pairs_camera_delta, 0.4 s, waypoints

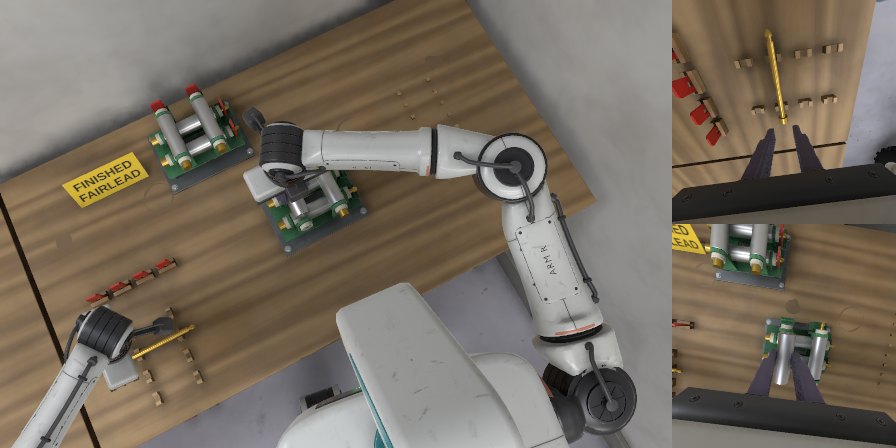R -81 -58 1032, -3 17 98, 89 -45 11, 29. L -409 254 1046, -30 38 88, 46 86 -22, 33. Base. Camera 1128, -1 -24 -97

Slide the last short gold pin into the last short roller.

R: position x=-1 y=+4 z=+6 rotation rx=+0.0 ry=+0.5 rz=-0.1 grip=-29 | L: position x=+2 y=+3 z=+7 rotation rx=+0.0 ry=-0.2 rz=-0.5
